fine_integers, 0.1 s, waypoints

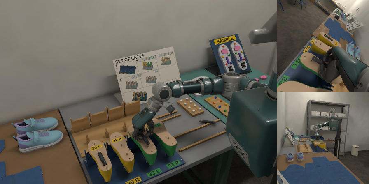R 350 332 125, -9 -2 -100, -20 98 0, 4, tips 18 33 106, 18 60 108, 7 45 63, -10 42 56, -22 42 51. Base. Camera -438 536 880, 82 -19 -53, -25 -97 -3
35050,33187,12471,3134,-30377,181,397,1800,3347,10591,1844,6031,10751,666,4455,6294,-1003,4201,5611,-2214,4174,5077,0,0,0

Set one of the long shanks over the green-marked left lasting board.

34986,32986,11966,3391,-30543,-24,0,1864,3956,10284,1940,5448,10456,667,4457,6286,-1013,4219,5598,-2181,4176,5067,34,27,6
